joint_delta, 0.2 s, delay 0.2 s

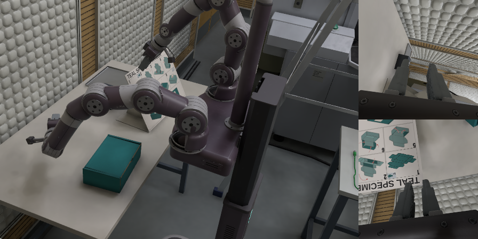R joints 3 -10 33 117 5 12 -8, 434 -203 334, 47 -1 -88, 0 100 -1, 18. L joints 20 70 21 61 -82 -74 -61, 627 170 184, 56 -81 -17, 10 -14 98, 34. Torso joints 864. Base. Camera -246 1230 1125, 26 -79 -55, -92 -39 11

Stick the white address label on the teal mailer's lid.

R500499500501502500498500 L500499501502501500498500 B506482373
